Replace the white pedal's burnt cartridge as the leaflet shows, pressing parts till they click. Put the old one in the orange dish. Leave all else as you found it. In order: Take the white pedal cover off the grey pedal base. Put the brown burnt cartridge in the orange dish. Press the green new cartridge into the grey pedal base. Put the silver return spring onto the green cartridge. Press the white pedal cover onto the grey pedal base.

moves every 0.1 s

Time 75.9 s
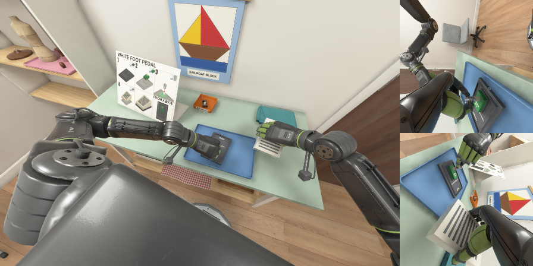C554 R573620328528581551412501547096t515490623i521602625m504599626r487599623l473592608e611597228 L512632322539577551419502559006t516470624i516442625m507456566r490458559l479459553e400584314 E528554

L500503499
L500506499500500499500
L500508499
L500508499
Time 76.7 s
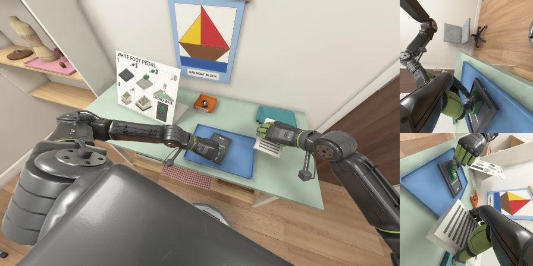C554 R573620328528581551412501547096t515490623i521602625m504599626r487599623l473592608e611597228 L512636322541576551419504559006t516470624i516442625m507456566r490458559l479459553e400586313 E528554

hold
Lt500498499i500502499
Lt501500500i500501500m500500499l500500499
Lt500502500i500498500
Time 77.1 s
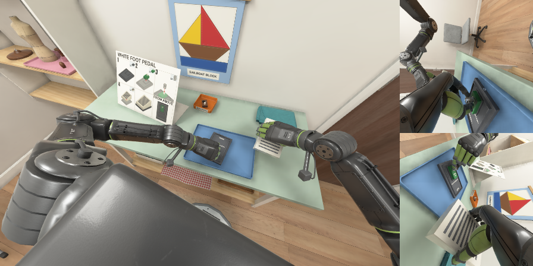C554 R573620328528581551412501547096t515490623i521602625m504599626r487599623l473592608e611597228 L512636322541576551419504559007t516470624i516441625m507456567r490458559l478459554e400586313 E528554

Lt500504500i499496500
Lt500511500i500487500m500500502r500501501l500500501
Lt500508500r500500502l501502503
Lt500504500i500492500r500500503l501502503
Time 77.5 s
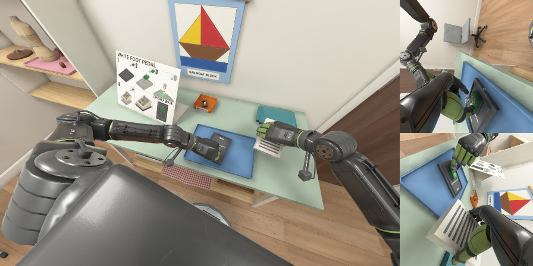C554 R573620328528581551412501547096t515490623i521602625m504599626r487599623l473592608e611597228 L512636322541576551419504559021t516479624i516430626m507456568r490458560l478460554e400586313 E528554

Lm500500506r500500503l501501503
hold
Lr500500502l500500502
L500495499
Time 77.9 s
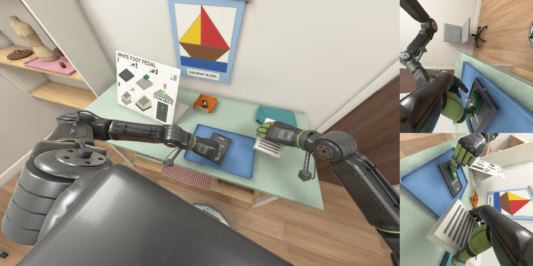C554 R573620328528581551412501547096t515490623i521602625m504599626r487599623l473592608e611597228 L512636322541576551419504559022t516479624i515428626m507457573r490458563l479461558e400586313 E528554

L500487499l500500502
L498479500m500500501r500501501
L495475501
L485478505501500499500r500501501
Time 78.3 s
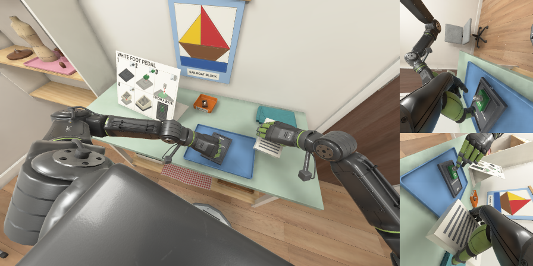C554 R573620328528581551412501547096t515490623i521602625m504599626r487599623l473592608e611597228 L511628322541576551419504559022t516479624i515428626m507457574r490459565l479461559e399581314 E528554

L472487511503500499500r500501501
L462496515504499499500
Rt499540503m500479499 L457500516504499499500
L459501515503500499500
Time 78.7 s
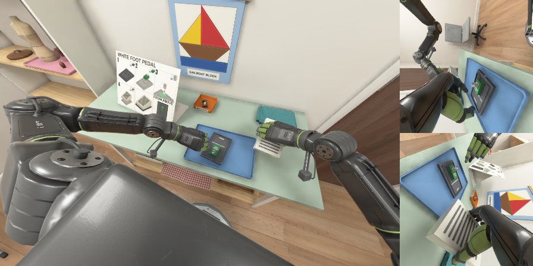C554 R573620328528581551412501547096t515490623i521602625m504599626r487599623l473592608e611597228 L496625328541573555419502558022t516479624i515428626m507457574r490460566l479461560e387566307 E528554

L467500513503500499500
L473501511
L478501509502500500500
L482499507502500499500
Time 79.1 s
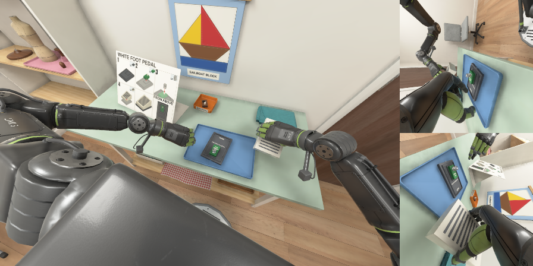C554 R574620328528581551412501547096t515490623i521602625m504599626r487599623l473592608e611597228 L484626334542571557419501558022t516479624i515428626m507457574r490460566l479461560e382556301 E528554

L488499504
L495499501501500500500
hold
hold
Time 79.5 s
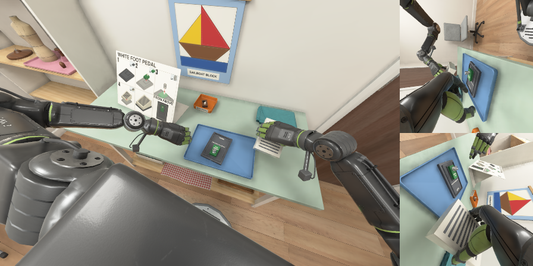C554 R574620328528581551412501547096t515490623i521602625m504599626r487599623l473592608e611597228 L480626336542570558419501558022t516479624i515428626m507457574r490460566l479461560e381554299 E528554

hold
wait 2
L501500498
hold
L501499498
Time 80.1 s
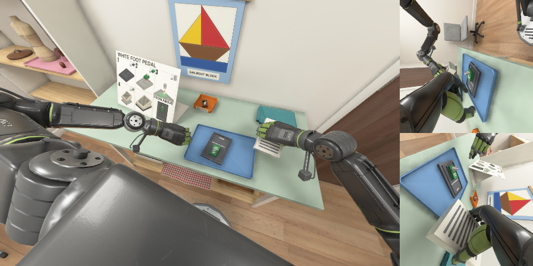C554 R573620328528581551412501547096t515490623i521602625m504599626r487599623l473592608e611597228 L480626335542570558419501558022t516479624i515428626m507457574r490460566l479461560e381554299 E528554

hold
hold
R492499499498500501500
R482499501496500502500
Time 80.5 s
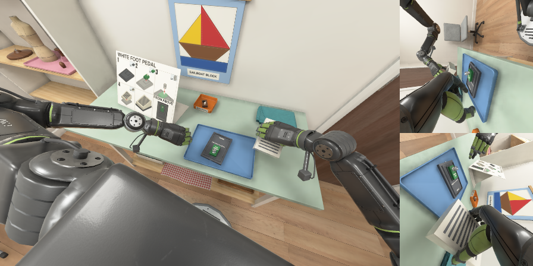C554 R572620328528582550412501547096t515490623i521602625m504599626r487599623l473592608e610597229 L480626335542570558419501558022t516479624i515428626m507457574r490460566l479461560e381554299 E528554

R470500502493500504500
R460500503491499505500
R454501503489499506500
R452501503488500506500
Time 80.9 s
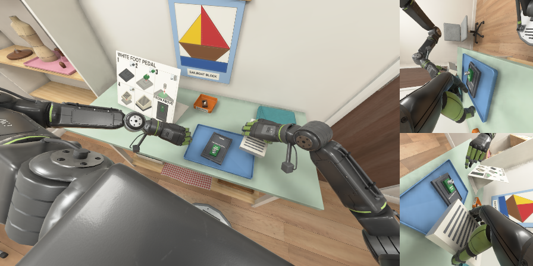C554 R556621329521590539411501546096t515490623i521602625m504599626r487599623l473592608e604599241 L480626335542570558419501558022t516479624i515428626m507457574r490460566l479461560e381554299 E528554

R450501503488500506500
R450501504488499506500
R451501503488499506500
R453502503489500506500
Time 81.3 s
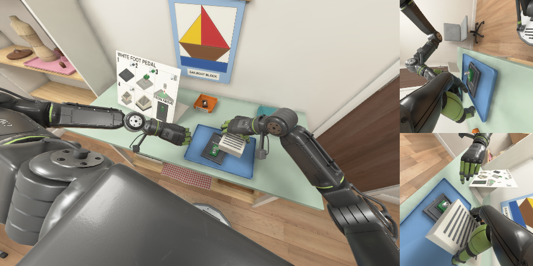C554 R536623330514596523411502545096t515490623i521602625m504599626r487599623l473592608e592600256 L481626335542570558419501558022t516479624i515428626m507457574r490460566l479461560e381554299 E528554

R460505502490500506500
R469509501492499505500
R483515501
R493520500
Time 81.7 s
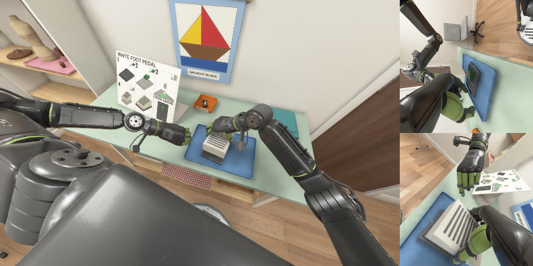C554 R520627331506599509410501544096t515490623i521602625m504599626r487599623l473592608e582601262 L481626335542570558419501558022t516479624i515428626m507457574r490460566l479461560e381554299 E528554

R499519498
R500515498
R501511499
R501508499
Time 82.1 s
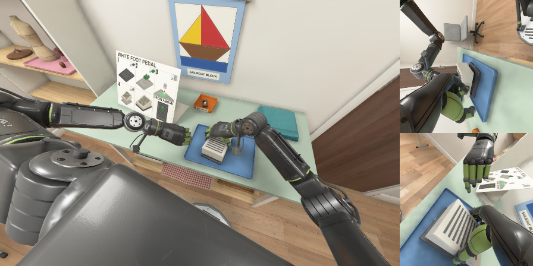C554 R519635331506599510410501544096t515490623i521602625m504599626r487599623l473592608e581604260 L481626335542570558419501558022t516479624i515428626m507457574r490460566l479461560e381554299 E528554

hold
hold
R500499499
hold
hold
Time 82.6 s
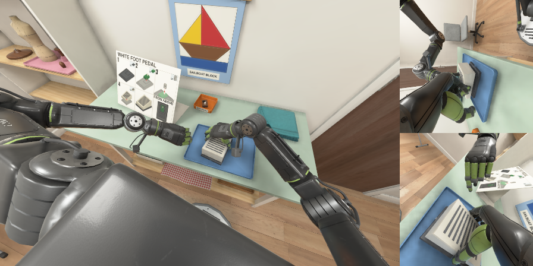C554 R519637331506599510410501544096t515490623i521602625m504599626r487599623l473592608e581605260 L481626335542570558419501558022t516479624i515428626m507457574r490460566l479461560e381554299 E528554

R501501499500501501500
R501504499
R501506499
R501505498500501500500
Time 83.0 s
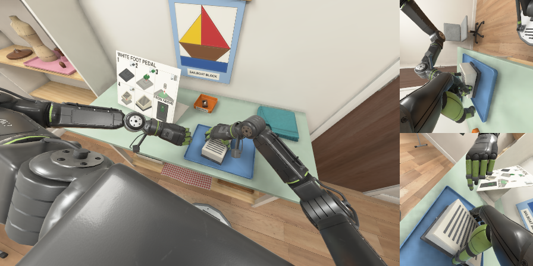C554 R519639331505599510411500545096t515490623i521602625m504599626r487599623l473592608e581606259 L481626335542570558419501558022t516479624i515428626m507457574r490460566l479461560e381554299 E528554

R501505498
R500506499
R500508499
R501512499
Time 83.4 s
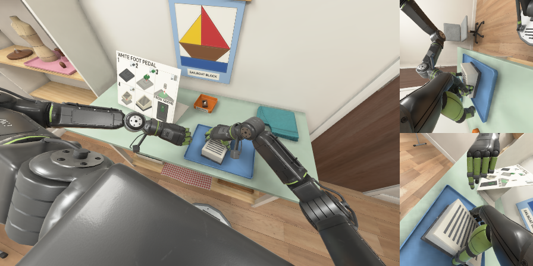C554 R519640332505599510411500546096t514489623i521601625m504598626r487598623l473592608e580606259 L481626335542570558419501558022t516479624i515428626m507457574r490460566l479461560e381554300 E528554

R501515499
R501518499t502549502i500476503m500484498r501497500
hold
hold
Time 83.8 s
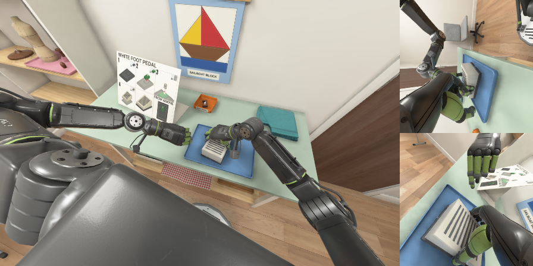C554 R519641333506599511411500546096t514488623i520600625m504598625r488598622l473592608e580607260 L481626336542569558419501558022t516479624i515428626m507457574r490460566l479461560e381554300 E528554

R501500501500500500500
hold
hold
R501501499
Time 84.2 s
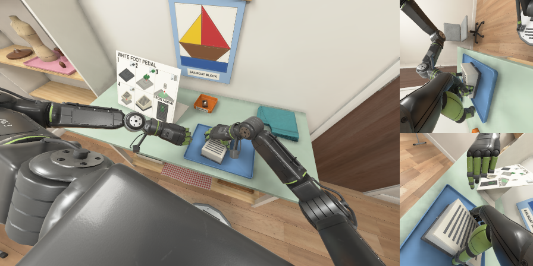C554 R519640332506599510411501546095t515489623i521600625m504598625r488599622l473592608e580606259 L481626335542570558419501558022t516479624i515428626m507457574r490460566l479461560e381554299 E528554

hold
R501500499
R501499499
R501497499
R501495499
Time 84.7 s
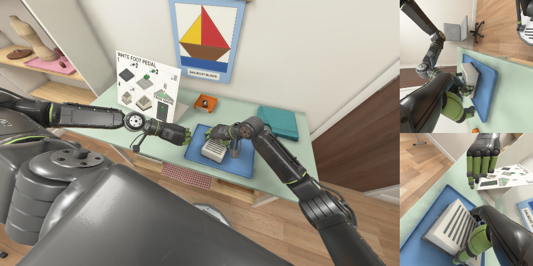C554 R519640332506599510411501546095t515489623i521600625m504598625r488599622l473592608e580606259 L481626335542570558419501558022t516479624i515428626m507457574r490460566l479461560e381554299 E528554

R501494499
hold
hold
Rt500548502i499476503m501483499r500495500
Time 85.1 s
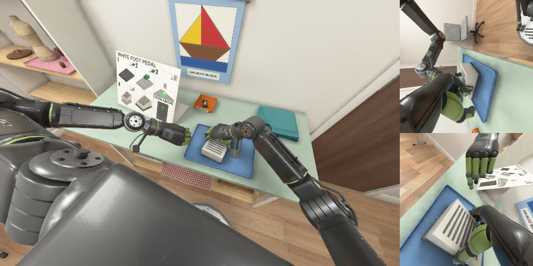C554 R519639332506599511411500546095t515489623i521600625m504599625r488599622l473592608e580606259 L481626335542570558419501558022t516479624i515428626m507457574r490460566l479461560e381554299 E528554

hold
R500498499
R500500499t499547502r500494501
R500501499
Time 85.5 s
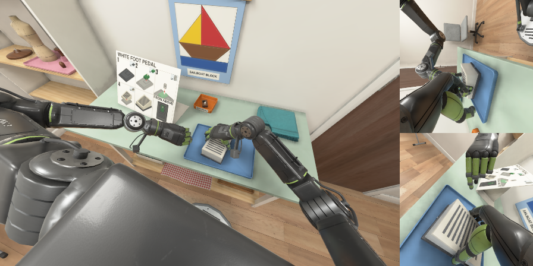C554 R519640332506599511411500546096t515489623i520601625m504599625r488599622l473592608e580606259 L481626335542570558419501558022t516479624i515428626m507457574r490460566l479461560e381554299 E528554

R500502498
R500502498
hold
hold
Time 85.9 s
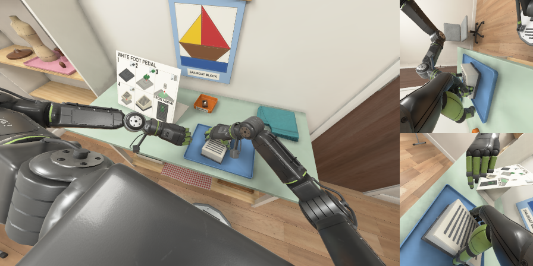C554 R519640332506599510411501546096t513489623i520601625m504599625r487599622l473592608e580606259 L481626335542570558419501558022t516479624i515428626m507457574r490460566l479461560e381554299 E528554

R500502498t501528504i500485503m500489500r501496500
Rt500505501i500497501m500498500r500499500l500501500
Rt500498499i500501500m500502500r500502500l500502499
R501501498t500496498i500502500m500504500r500504500l500503499
Rt500493496i500507498m500512498r500511498l500509496
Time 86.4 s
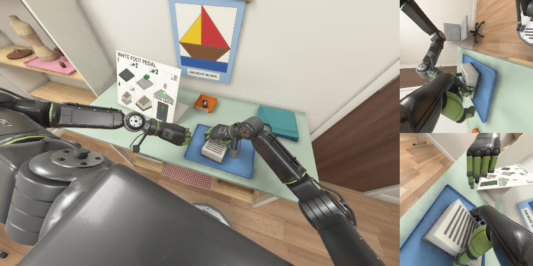C554 R519641332506599510411501546096t513486622i520605624m504601625r487601622l473594607e580606259 L481626335542570558419501558022t516479624i515428626m507457574r490460566l479461560e381554299 E528554

Rt503490494i501510495m500513496r500513496l500515492
Rt501495497i501509494
Rt501501500i501507494
R500496499t502502501i501502497l499504497
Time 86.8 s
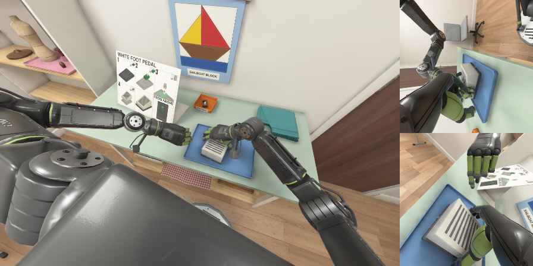C554 R519641332506599511411500546096t515479618i521615619m504614621r487614618l473608600e580607259 L481626335542570558419501558022t516479624i515428626m507457574r490460566l479461560e381554299 E528554

R500488499t501502501i500499501l499504497
R501479498t502500501i500497503
R504474496t500499500
R509473492502500499500t499500500
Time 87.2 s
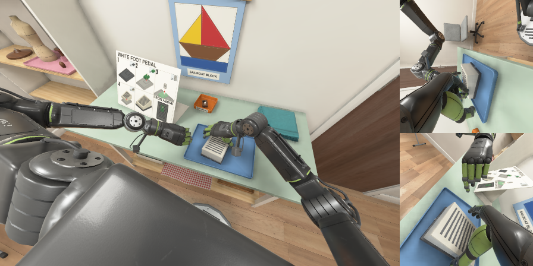C554 R519633332506599511411500546096t517480619i521614620m504614621r487614618l473610598e582604260 L481626335542570558419501558022t516479624i515428626m507457574r490460566l479461560e381554299 E528554

R517477485506500497500
R526482477511500495500
R533487471513501494500
R537488468514501493500
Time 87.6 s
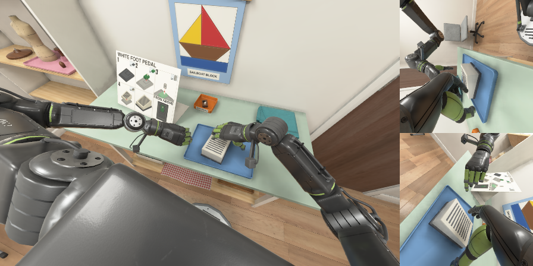C554 R530625323513596525411500546096t516481619i521613620m504614621r487614618l472610598e593604251 L481626335542570558419501558022t516479624i515428626m507457574r490460566l479461560e381554299 E528554

R538489467514501493500
R537490469514500493500
R535491471513500493500
R530492474512501494500
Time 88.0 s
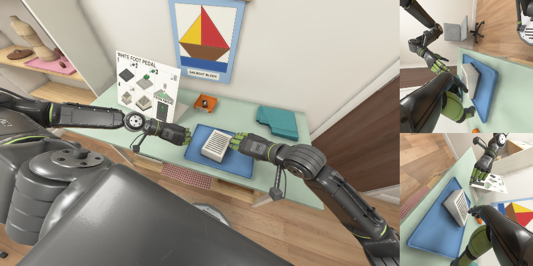C554 R546620311523586545412499547096t516481619i521613620m504614621r487614618l472610598e607602230 L481626335542570558419501558022t516479624i515428626m507457574r490460566l479461560e381554299 E528554

R522494481508501495500
R514496489505500497500
R506498495
hold
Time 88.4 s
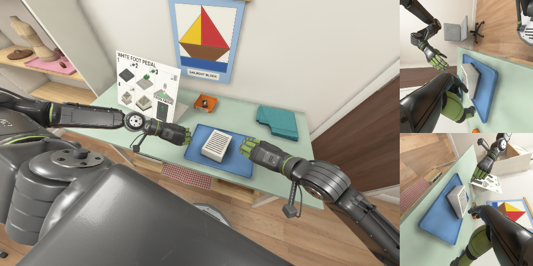C554 R553618306527581553412499547096t516481619i521613620m504614621r487614618l472610598e611600220 L481626335542570558419501558022t516479624i515428626m507457574r490460566l479461560e381554299 E528554

hold
hold
hold
hold
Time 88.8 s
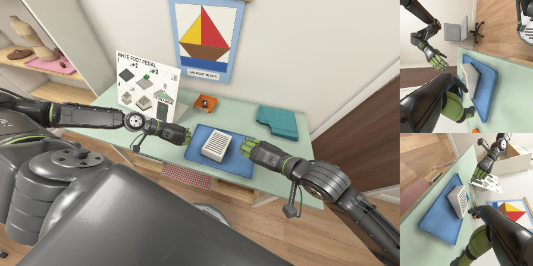C554 R553618306527581552412499547096t516481619i521613620m504614621r487614618l472610598e611600220 L481626335542570558419501558022t516479624i515428626m507457574r490460566l479461560e381554299 E528554

R501500499
hold
hold
hold
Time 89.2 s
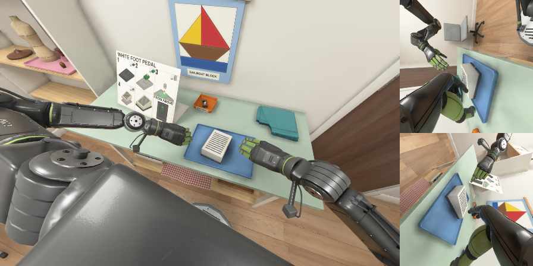C554 R553619306527581552412499547096t516481619i521613620m504614621r487614618l472610598e611600220 L481626335542570558419501558022t516479624i515428626m507457574r490460566l479461560e381554299 E528554

done
